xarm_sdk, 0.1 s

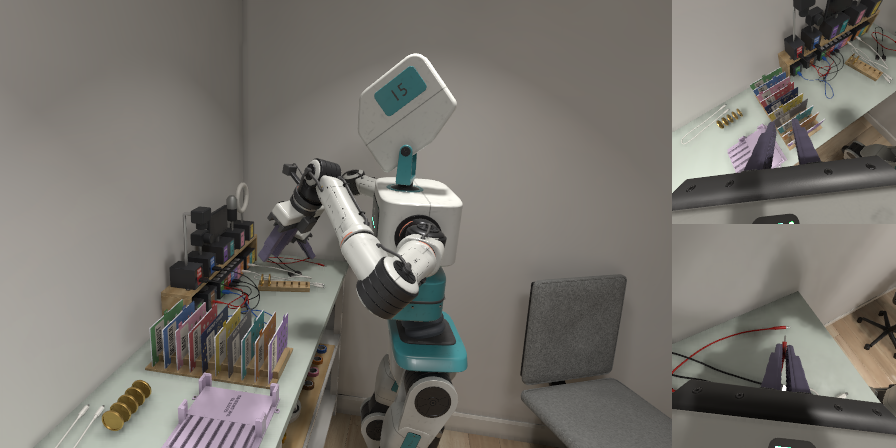R 352 -570 73, -40 -40 -82, -70 72 -1, 8. L 408 213 369, 47 -33 -82, -57 -82 0, 30. Base. Camera 255 1263 767, 0 -96 -29, -100 -1 5
right.set_servo_cartesian([352.1, -570.4, 72.8, -179.6, -34.7, -135.9])
right.set_gripper_position(51)
left.set_servo_cartesian([407.6, 212.5, 369.2, -179.9, -35.0, -35.0])
left.set_gripper_position(200)
base.move(0.0, 0.0, 0.0)

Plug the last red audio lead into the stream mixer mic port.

right.set_servo_cartesian([361.2, -563.0, 76.1, -179.6, -34.6, -126.9])
right.set_gripper_position(0)
left.set_servo_cartesian([407.9, 212.6, 369.7, -179.9, -35.0, -35.0])
